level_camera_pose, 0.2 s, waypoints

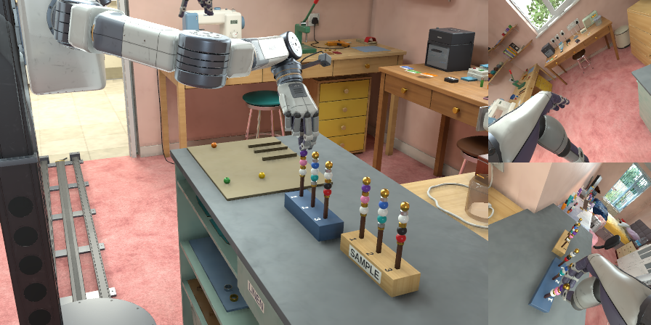R 138 416 1163, 1 100 1, 30 0 -95, 7, tips 15 35 124, 24 57 125, 7 58 126, -10 42 56, -22 41 51. L -163 207 1894, 0 100 0, -79 0 -61, 96, tips 15 12 123, 21 -106 124, 4 -106 125, -13 -107 122, -28 -104 102. Base. Camera 591, 0 37 93, 100 0 0
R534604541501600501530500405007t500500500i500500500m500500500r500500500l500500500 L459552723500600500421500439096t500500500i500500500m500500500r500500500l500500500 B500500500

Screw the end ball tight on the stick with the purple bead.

R534604541500600500530500405000t500501500
